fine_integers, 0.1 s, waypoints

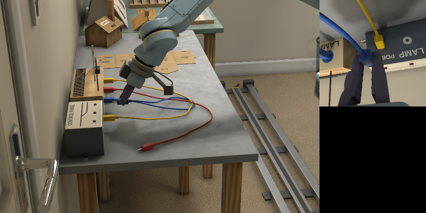R 779 96 86, 50 -1 -87, 3 100 1, 13. Camera 788 1382 651, -7 -91 -42, -100 9 -2
77944,9626,8610,458,26156,-20,1256

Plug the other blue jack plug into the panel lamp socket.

78163,12222,8623,541,26159,-47,40
